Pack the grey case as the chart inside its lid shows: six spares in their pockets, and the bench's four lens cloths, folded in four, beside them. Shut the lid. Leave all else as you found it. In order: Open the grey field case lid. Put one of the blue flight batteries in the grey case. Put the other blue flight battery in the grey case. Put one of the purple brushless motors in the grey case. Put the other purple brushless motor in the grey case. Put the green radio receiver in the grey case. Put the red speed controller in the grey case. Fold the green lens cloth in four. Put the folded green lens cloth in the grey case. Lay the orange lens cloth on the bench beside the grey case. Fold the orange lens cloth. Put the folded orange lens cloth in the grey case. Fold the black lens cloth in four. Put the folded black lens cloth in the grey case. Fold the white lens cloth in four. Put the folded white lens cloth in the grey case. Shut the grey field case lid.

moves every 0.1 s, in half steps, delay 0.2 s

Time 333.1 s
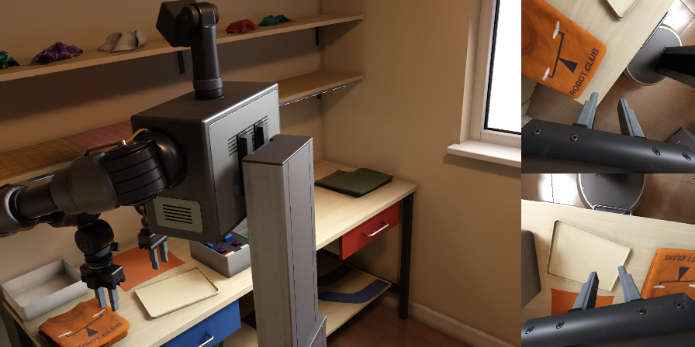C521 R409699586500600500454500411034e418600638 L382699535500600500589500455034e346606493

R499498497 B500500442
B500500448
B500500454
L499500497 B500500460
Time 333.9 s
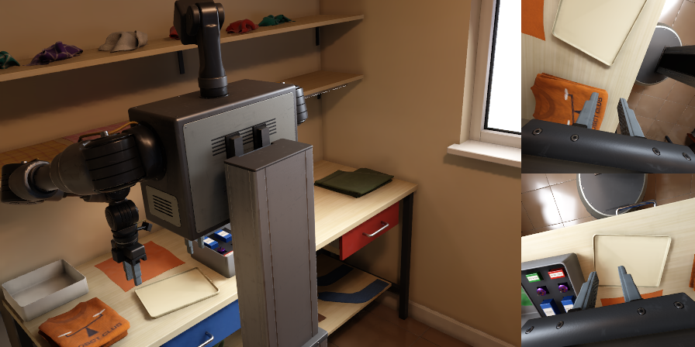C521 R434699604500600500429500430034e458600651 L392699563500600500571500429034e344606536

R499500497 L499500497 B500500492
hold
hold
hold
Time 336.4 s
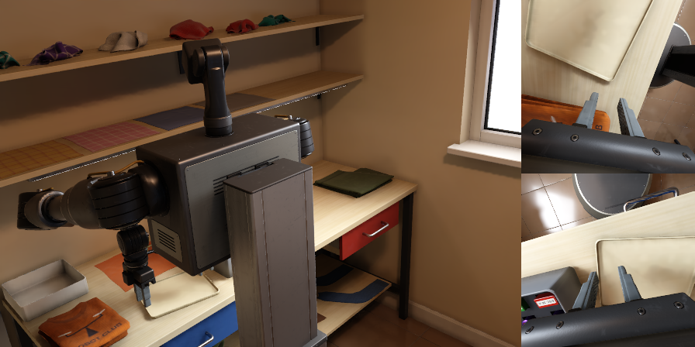C521 R438721606500600500425500433034e465623652 L395721567500600500567500426034e345628542

R491500501499466497500 L472500536
R490500502499466497500 L472502536
R488500508501466498500 L474500537
R487500510501466498500 L474500535
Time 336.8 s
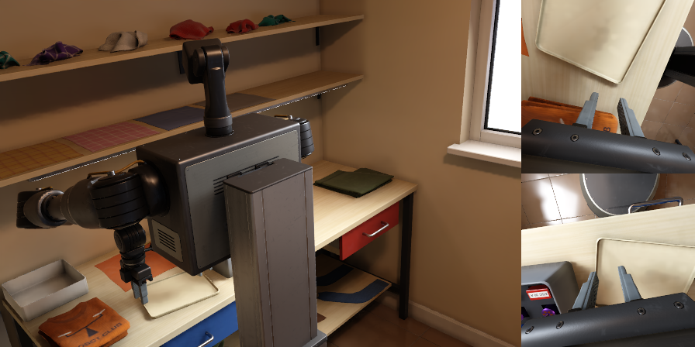C521 R436721606501600500437501423034e463622651 L391721572500600500567500426034e345627542

R486502513499464497500 L474500535
R485502515499464497500 L476502536500498500500
R481500518502466496500 L476502536
R481500520501466498500 L477502534
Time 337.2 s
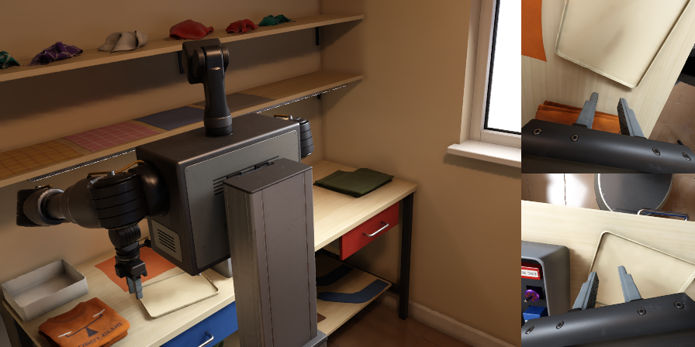C521 R434721608503600501458502409034e461621650 L385721579500600500567500426034e345626543

R480500522501466498500 L477502534
R478502526501466498500e487482495 L479502534
R477502527499466497500 L479500534
R477500529499466497500 L479500534
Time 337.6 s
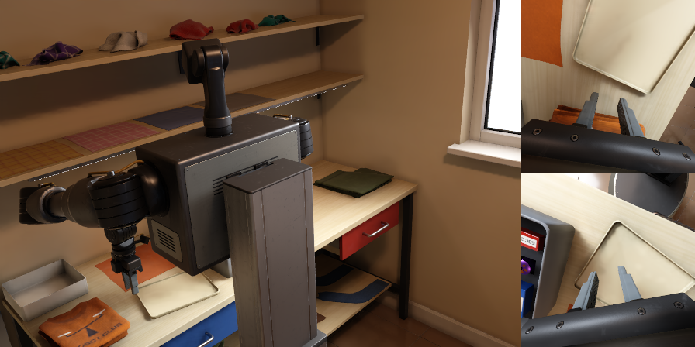C521 R430722612504600502482503402034e459618649 L380722586500600500568500426034e346625545

R476500531501466498500 L479502534
R476502531501466498500 L479504534
R473502532501464498500 L479504534
R471502533501464498500 L481504533
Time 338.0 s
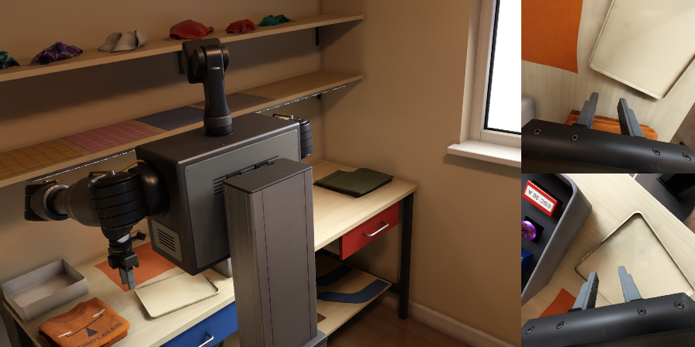C521 R425722618506600503507503400034e457615648 L376722594500600500568500426034e349624548

R470502535501466498500e491500492 L481506533
R471502538499466497500e497508497 L483510534
R470504539499466497500e492508492 L485516535e527504524
R468508545501468498500e491512490 L487520536
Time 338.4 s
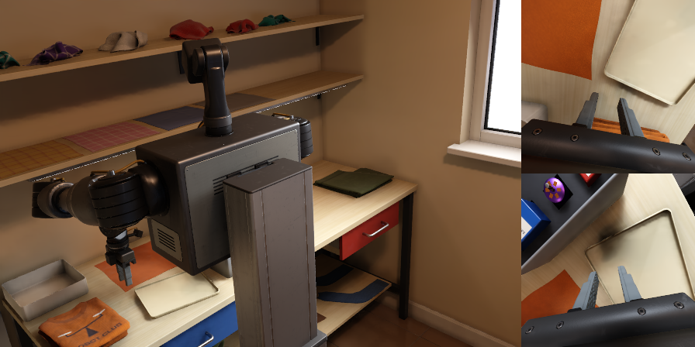C521 R419722625506600505532503405034e454614646 L371723601500600500568500426034e352624552

R462518558501470498500e487520484 L486520538
R458530567499470497500e478530475 L488524534
R454538578501470498500e470536463 L490524535
R451536579501472498500e465548450 L490522533
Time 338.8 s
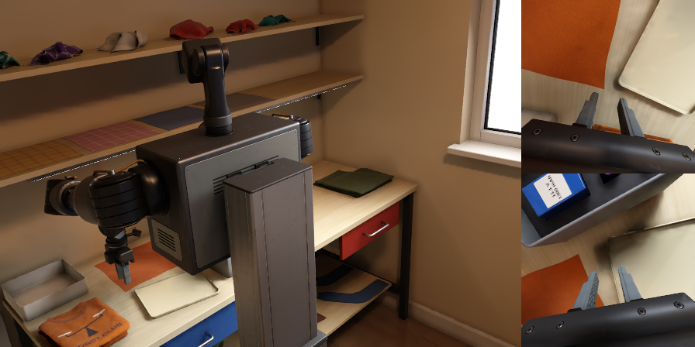C521 R412724635507600506553501415034e452617644 L368727608500600500568500426034e359626557

R469524552501482498500e480538461 L495514522
R490510519 L499506508
hold
hold
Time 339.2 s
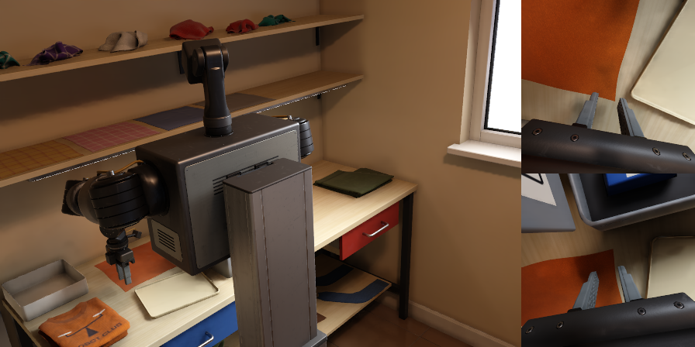C521 R403731649508599507568499426034e446625635 L366732615500600500568500426034e368630563

hold
hold
R498514506 L497514503
R496526509 L495528507
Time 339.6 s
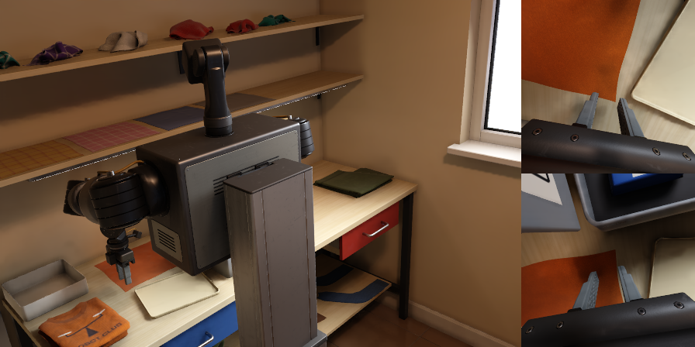C521 R403731649508599507568500427034e446625635 L366731615500600500568500426034e368630563

R497532507 L496532505
R498526504e496534479 L499528502
R500520500 L500520500
R501512498 L502512501
